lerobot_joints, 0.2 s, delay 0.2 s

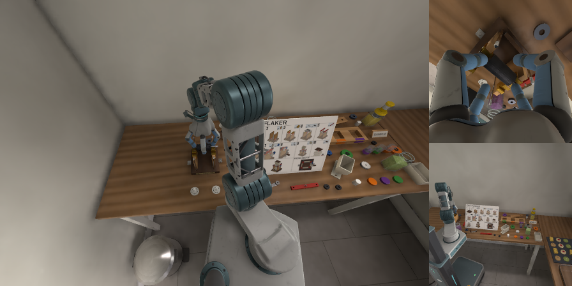R joints -42 7 14 116 -5 57 114, 424 303 147, -13 -4 -99, 26 -97 0, 72, tips 0 -46 158, 45 0 157, 0 46 158, -45 0 157. Torso joints 586. Base. Head 10 55. Camera 11 176 767, 56 10 -82, 17 -98 0
{"j1.pos": -42.3, "j2.pos": 7.1, "j3.pos": 14.0, "j4.pos": 116.3, "j5.pos": -4.7, "j6.pos": 56.9, "j7.pos": 113.8, "grip.pos": 45, "thumb_x.pos": 0.0, "thumb_y.pos": -45.6, "thumb_z.pos": 157.5, "index_x.pos": 45.1, "index_y.pos": 0.0, "index_z.pos": 157.3, "middle_x.pos": 0.0, "middle_y.pos": 45.6, "middle_z.pos": 157.8, "ring_x.pos": -45.2, "ring_y.pos": 0.0, "ring_z.pos": 157.3, "t1.pos": 585.9, "forward.pos": 0.0, "left.pos": 0.0, "turn_left.pos": 0.0, "pan.pos": 10.0, "tilt.pos": 55.0}

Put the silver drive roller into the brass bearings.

{"j1.pos": -41.9, "j2.pos": 7.2, "j3.pos": 12.8, "j4.pos": 114.7, "j5.pos": -5.0, "j6.pos": 59.8, "j7.pos": 113.8, "grip.pos": 48, "thumb_x.pos": 0.0, "thumb_y.pos": -48.6, "thumb_z.pos": 157.5, "index_x.pos": 48.1, "index_y.pos": 0.0, "index_z.pos": 157.3, "middle_x.pos": 0.0, "middle_y.pos": 48.6, "middle_z.pos": 157.8, "ring_x.pos": -48.2, "ring_y.pos": 0.0, "ring_z.pos": 157.3, "t1.pos": 586.0, "forward.pos": 0.0, "left.pos": 0.0, "turn_left.pos": 0.0, "pan.pos": 10.1, "tilt.pos": 55.0}
